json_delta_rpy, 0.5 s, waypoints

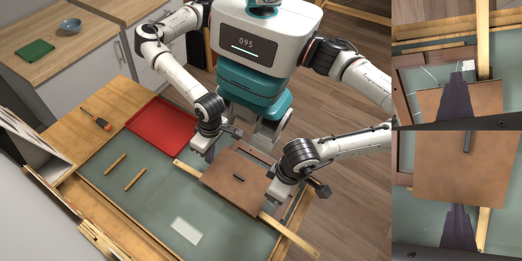R 447 70 62, 0 2 -100, 100 0 0, 0. L 445 300 62, -1 -2 -100, 100 1 -1, 0. Base. Camera 800 295 798, -46 -37 -81, -59 80 -2

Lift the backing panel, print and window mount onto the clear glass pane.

{"right": {"position": {"x": 112.3, "y": -96.9, "z": 1.4}, "rotation": {"roll": 0.6, "pitch": -0.1, "yaw": 0.5}}, "left": {"position": {"x": 111.9, "y": -103.3, "z": 1.5}, "rotation": {"roll": -0.7, "pitch": -0.3, "yaw": -0.1}}}
